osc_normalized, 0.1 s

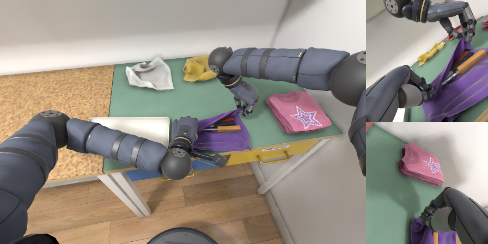R 588 -171 854, 0 -1 -100, -15 -99 1, 0, tips 15 43 124, 18 53 126, 4 48 126, -13 47 122, -27 49 109. L 481 5 829, 45 -7 -89, -89 3 -45, 0, tips 15 -49 124, 24 -54 127, 4 -43 123, -13 -47 122, -28 -49 110. Base. Head 5 52. Camera 125 7 1342, 61 5 -79, 9 -100 0

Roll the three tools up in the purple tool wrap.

[-0.022, -0.017, -0.006, 0.058, -0.023, -0.041, 1.00, 0.000, 0.000, 0.000, 0.000, 0.000, 0.000, 0.000, 0.000, 0.000, 0.000, 0.000, 0.000, 0.000, 0.000, 0.000, 0.000, 0.000, 0.000, 0.000, 0.000, 0.000, 1.00, 0.000, 0.000, 0.000, 0.000, 0.000, 0.000, 0.000, 0.000, 0.000, 0.000, 0.000, 0.000, 0.000, 0.000, 0.000, 0.000, 0.000, 0.000, 0.000, 0.000]
